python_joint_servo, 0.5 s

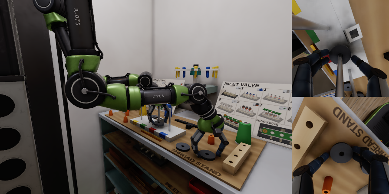R joints 27 -6 97 -14 -53 -157, 438 -425 26, 0 0 -100, -71 71 0, 58, tips 0 -38 146, 12 38 147, -12 38 147. L joints -45 11 84 -11 -56 -162, 460 -141 69, 0 -1 -100, 86 -50 0, 54, tips 0 36 146, 12 -36 146, -12 -35 147. Torso joints 757. Base. Camera -43 -630 327, 63 75 -18, 76 -64 -1
right.servo_j([0.465, -0.100, 1.687, -0.251, -0.930, -2.740])
right.gripper.move(0.058)
right.move_thumb(0.000, -0.038, 0.146)
right.move_index(0.012, 0.038, 0.147)
right.move_middle(-0.012, 0.038, 0.147)
left.servo_j([-0.794, 0.192, 1.471, -0.197, -0.984, -2.822])
left.gripper.move(0.054)
left.move_thumb(0.000, 0.036, 0.146)
left.move_index(0.012, -0.036, 0.146)
left.move_middle(-0.012, -0.035, 0.147)
torso.move(0.757)
base.move(0.000, 0.000, 0.000)

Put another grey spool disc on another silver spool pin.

right.servo_j([0.465, -0.102, 1.687, -0.252, -0.928, -2.739])
right.gripper.move(0.038)
right.move_thumb(0.000, -0.032, 0.146)
right.move_index(0.012, 0.033, 0.147)
right.move_middle(-0.012, 0.033, 0.147)
left.servo_j([-0.797, 0.207, 1.611, -0.277, -1.170, -2.725])
left.gripper.move(0.066)
left.move_thumb(0.000, 0.042, 0.146)
left.move_index(0.012, -0.041, 0.146)
left.move_middle(-0.012, -0.041, 0.147)
